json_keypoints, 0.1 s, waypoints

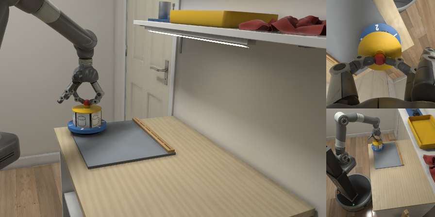R 535 -132 146, 0 0 -100, -2 100 0, 23, tips 0 -27 158, 30 116 165, 0 20 160, -30 119 162. Base. Camera -643 -797 541, 93 24 -29, 26 -96 5
{"arm": {"points": [535.1, -131.8, 265.9, 535.6, -153.3, 145.9, 534.6, -110.0, 145.9], "thumb": [0.0, -27.1, 157.6], "index": [30.3, 115.8, 164.6], "middle": [0.0, 19.5, 159.7], "ring": [-30.3, 119.2, 161.8]}, "base": [0.0, 0.0, 0.000]}

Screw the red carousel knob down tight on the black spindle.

{"arm": {"points": [534.7, -131.8, 266.1, 529.2, -144.6, 146.1, 540.4, -118.6, 146.2], "thumb": [0.0, -21.5, 155.6], "index": [30.3, 109.8, 168.6], "middle": [0.0, 11.8, 156.7], "ring": [-30.3, 111.2, 167.8]}}
